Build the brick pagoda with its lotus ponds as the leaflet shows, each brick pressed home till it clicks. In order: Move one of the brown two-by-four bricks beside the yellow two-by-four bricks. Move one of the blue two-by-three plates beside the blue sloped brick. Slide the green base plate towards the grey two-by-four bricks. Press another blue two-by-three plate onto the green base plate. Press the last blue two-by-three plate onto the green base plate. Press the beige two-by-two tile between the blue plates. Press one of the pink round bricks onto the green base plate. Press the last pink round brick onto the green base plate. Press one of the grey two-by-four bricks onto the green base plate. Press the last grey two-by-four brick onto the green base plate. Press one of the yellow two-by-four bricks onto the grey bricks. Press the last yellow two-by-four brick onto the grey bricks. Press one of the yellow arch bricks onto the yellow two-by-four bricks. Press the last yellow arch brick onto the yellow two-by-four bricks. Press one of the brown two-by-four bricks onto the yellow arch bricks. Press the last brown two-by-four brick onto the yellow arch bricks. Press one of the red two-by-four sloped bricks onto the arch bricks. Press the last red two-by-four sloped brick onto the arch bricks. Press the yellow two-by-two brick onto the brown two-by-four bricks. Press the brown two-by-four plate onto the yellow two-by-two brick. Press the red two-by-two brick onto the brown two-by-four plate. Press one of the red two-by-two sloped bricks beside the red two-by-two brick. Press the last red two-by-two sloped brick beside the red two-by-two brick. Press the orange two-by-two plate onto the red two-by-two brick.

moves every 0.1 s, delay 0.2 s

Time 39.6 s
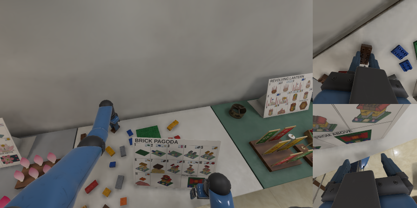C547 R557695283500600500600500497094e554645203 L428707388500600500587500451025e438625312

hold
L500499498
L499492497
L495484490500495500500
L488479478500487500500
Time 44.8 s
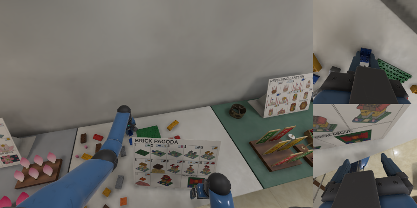C547 R557695283500600500600500497094e554645203 L455710380500600500584500555028e451635302

L500502499500500500500
hold
hold
hold
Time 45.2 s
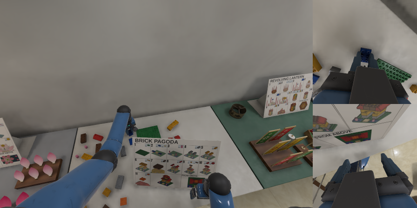C547 R557695283500600500600500497094e554645203 L455710380500600500584500555024e451635302

L500498499
L500491498
L495482492500505500500
L487476480500513500500
L480479466500520500500
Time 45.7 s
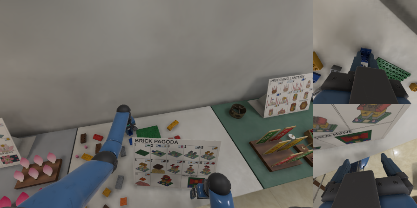C547 R557695283500600500600500497094e554645203 L455707379500600500584500554024e451636300

L473488455500527500500
L469497450499531500500
L469502449499532501500
L469504449500532501500
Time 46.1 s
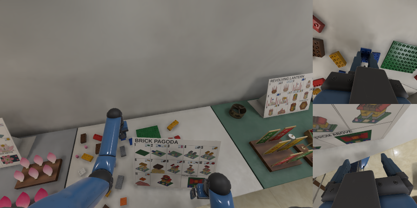C547 R557695283500600500600500497094e554645203 L445700363501600501597499522024e447645286

L469505448500532500500
L469505449499531500500
L470505451499530501500
L474507457500527501500
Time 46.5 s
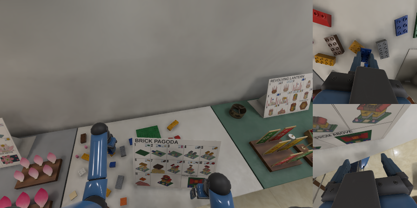C547 R557695283500600500600500497094e554645203 L431702341501600501597499474024e445653265

L479512466500521501500
L486514477500514501500
L493513489500507501500
L498510496499502500500
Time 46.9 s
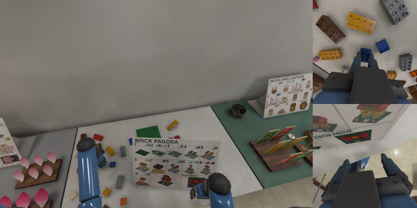C547 R557695283500600500600500497094e554645203 L421706324501600501581500441024e446655250

L500507500
L500504501500500500500
L500502500
hold
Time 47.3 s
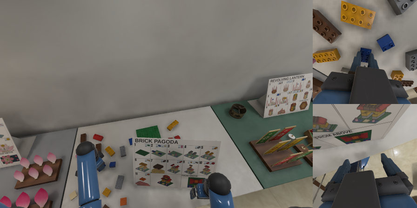C547 R557695283500600500600500497094e554645203 L420710322500600500579500438024e447655247

hold
L500501500500500500530
hold
hold
hold
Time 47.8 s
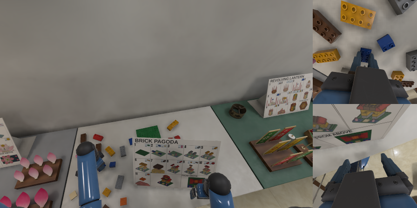C547 R557695283500600500600500497094e554645203 L420710322500600500579500438024e447655247

hold
hold
L500495500
L500486500
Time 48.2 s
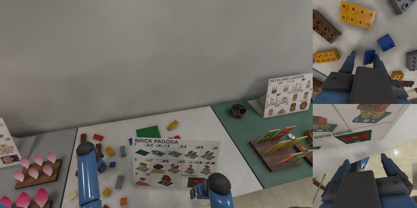C547 R557695283500600500600500497094e554645203 L420710322500600500578500438054e447655247

L501477501
L503471503500501499500
L511472509501504497500
L524480519502508494500
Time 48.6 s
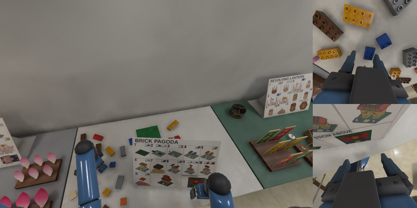C547 R557695283500600500600500497094e554645203 L420704322500600500579500438054e447655247

L535490527503511492500
L543497533504513490500
L546502535505514489500
L546504536505514489500
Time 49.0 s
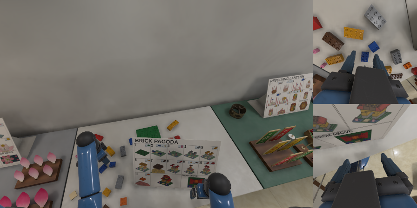C547 R557695283500600500600500497094e554645203 L430695330508600503571496430054e446654253

L546505536506514490500
L546506536507514490500
L546505535508514489500
L546503536508513489500
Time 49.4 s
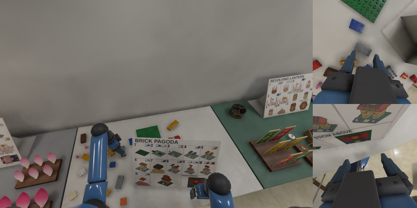C547 R557695283500600500600500497094e554645203 L450697346524597506553492416054e445653264

L544502534508512491500
L539500531508511492500
L530499524507508493500
L520499516505505495500
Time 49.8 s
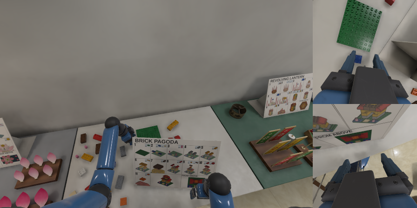C547 R557695283500600500600500497094e554645203 L471698361540591510534495406054e448650275

L511500509503503497500
hold
hold
hold
